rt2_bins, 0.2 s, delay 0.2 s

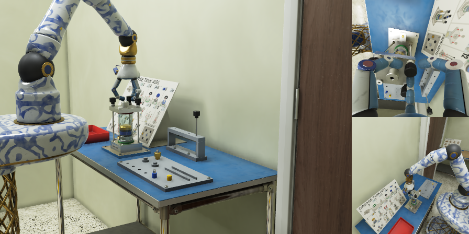R 474 187 190, 0 0 -100, 94 -33 0, 34, tips 0 -25 132, 22 12 132, -22 13 132. Base. Camera -327 -1491 472, 51 84 -19, 85 -52 0

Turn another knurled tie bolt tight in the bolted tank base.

0 128 128 129 129 129 214 193 128 128 128 128 128 128 128 128 128 128 128 128
